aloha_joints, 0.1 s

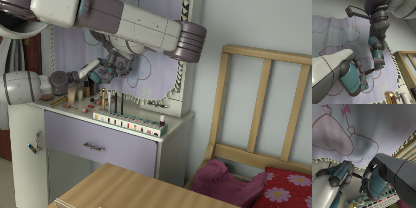R joints 94 36 -87 115 39 -91 109, 687 -38 181, 2 17 -99, 88 -47 -6, 0, tips 25 44 133, 27 70 136, 9 56 78. L joints 33 29 -35 105 -104 -11 150, 724 11 174, 70 -61 -36, -46 -1 -89, 0, tips 25 -45 133, 27 -70 135, 8 -56 79. Torso joints 486. Base. Camera -440 -879 551, 82 46 -33, 51 -86 8
[0.580, 0.503, -0.619, 1.838, -1.816, -0.195, 2.617, 0.00, 0.025, -0.045, 0.133, 0.027, -0.070, 0.135, 0.008, -0.056, 0.079, 1.646, 0.630, -1.515, 2.001, 0.687, -1.595, 1.910, 0.00, 0.025, 0.044, 0.133, 0.027, 0.070, 0.136, 0.009, 0.056, 0.078, 0.486, 0.000, 0.000, 0.000]

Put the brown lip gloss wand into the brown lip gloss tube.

[0.579, 0.501, -0.618, 1.837, -1.816, -0.194, 2.614, 0.00, 0.026, -0.053, 0.130, 0.028, -0.062, 0.131, 0.008, -0.056, 0.079, 1.644, 0.628, -1.515, 2.006, 0.686, -1.600, 1.913, 0.00, 0.025, 0.051, 0.130, 0.028, 0.062, 0.131, 0.009, 0.056, 0.078, 0.486, 0.000, 0.000, 0.000]
